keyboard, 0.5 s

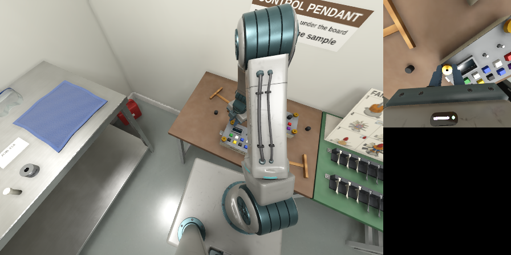R 225 720 423, 1 100 1, 53 0 -85, 23. Base. Camera 785, 0 88 47, 100 0 0

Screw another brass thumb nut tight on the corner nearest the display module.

> a1 i1 e59 x6
